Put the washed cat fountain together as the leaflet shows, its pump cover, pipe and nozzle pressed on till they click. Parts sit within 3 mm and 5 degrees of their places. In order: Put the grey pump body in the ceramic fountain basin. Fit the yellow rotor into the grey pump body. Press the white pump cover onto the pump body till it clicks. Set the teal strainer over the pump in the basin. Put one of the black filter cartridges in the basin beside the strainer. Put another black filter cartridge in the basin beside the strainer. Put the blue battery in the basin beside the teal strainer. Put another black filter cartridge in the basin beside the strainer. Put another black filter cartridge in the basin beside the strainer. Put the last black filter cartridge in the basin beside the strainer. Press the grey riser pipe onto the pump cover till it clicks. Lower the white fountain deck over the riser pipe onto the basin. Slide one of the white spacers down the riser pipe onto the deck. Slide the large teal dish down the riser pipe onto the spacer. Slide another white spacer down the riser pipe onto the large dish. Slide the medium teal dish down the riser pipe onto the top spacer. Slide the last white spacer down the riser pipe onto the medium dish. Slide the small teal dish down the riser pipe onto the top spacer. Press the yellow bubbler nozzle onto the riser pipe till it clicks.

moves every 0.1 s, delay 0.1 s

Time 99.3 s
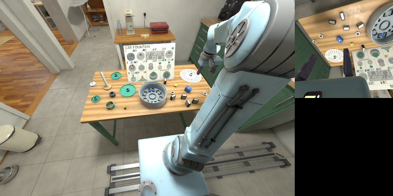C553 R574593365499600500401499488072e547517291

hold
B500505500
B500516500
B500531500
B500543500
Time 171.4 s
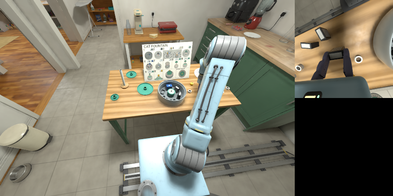C553 R588634369499591458400500503035e561539330

R443475486499494500500
R439478485499494500500
R439486486500495500500
R441495487500495501500
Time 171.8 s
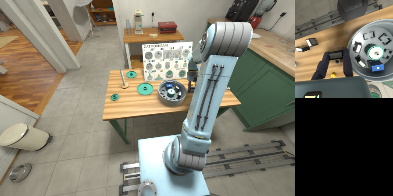C553 R566625364502591458400501495035e548529320

R449512488499495501500
R460527491499496500500
R476535495500498500500
R488536497
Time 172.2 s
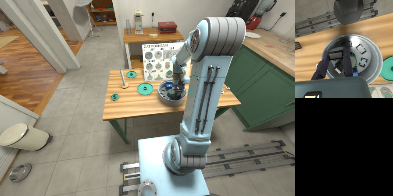C553 R545633359505590457401500489035e541531322

R497527499
R500518500
R500509500
hold
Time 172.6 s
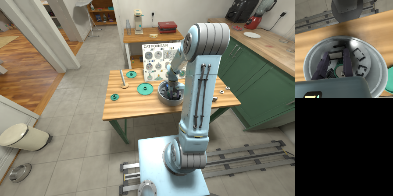C553 R543643359505590457401500489035e540534327

hold
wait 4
R501501500500499500500
R501502500
R500503500
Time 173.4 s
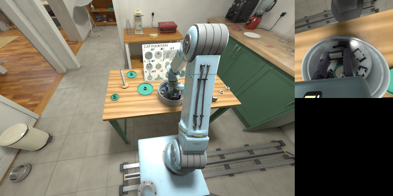C553 R544644359505590458401500488035e540534327

R500503500
R500504500
R500506500
R500509500
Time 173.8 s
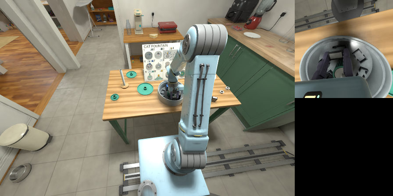C553 R544646359505590458401500488035e540535329

R500510500
R500506500
hold
hold
